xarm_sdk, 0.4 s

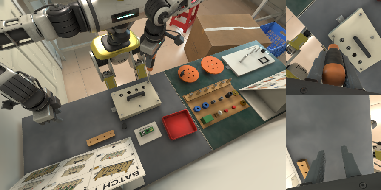R 291 -391 912, 0 0 -100, -100 9 0, 30. L 280 26 1007, 0 0 -100, 54 -84 0, 29. Base. Camera 607 -212 1451, -40 26 -88, 48 88 5
right.set_servo_cartesian([291.4, -391.2, 912.4, 179.8, 0.2, -95.1])
right.set_gripper_position(231)
left.set_servo_cartesian([280.2, 25.7, 1007.1, -179.9, 0.3, 32.4])
left.set_gripper_position(222)
base.move(0.0, 0.0, 0.0)

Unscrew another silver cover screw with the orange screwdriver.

right.set_servo_cartesian([291.5, -391.2, 912.2, 179.8, 0.2, -95.1])
left.set_servo_cartesian([279.7, 27.2, 1007.3, -179.9, 0.2, -22.7])
left.set_gripper_position(10)
